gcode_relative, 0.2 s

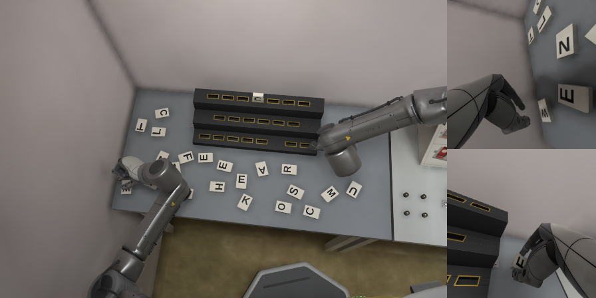R 598 -198 933, 20 0 -98, 74 -65 15, 15, tips 15 29 134, 16 73 135, 7 47 71, -11 45 63. L 598 512 918, -24 66 -71, -94 -34 0, 6, tips 16 -35 135, 17 -67 136, 7 -47 80, -10 -43 71. Base. Camera 198 185 2088, 35 -1 -94, -19 -98 -6

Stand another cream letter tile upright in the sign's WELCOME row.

T1 G91 G1 X9.1 Y13.2 Z49.0 A2.7 B-10.0 C-11.5 S0.5
T1 M100 (middle) 0.0 1.0 -1.8
T1 M100 (ring) 0.0 0.7 -1.0
T2 G91 G1 X0.1 Y0.3 Z0.6 A0.3 B-0.1 C0.2 S5.7
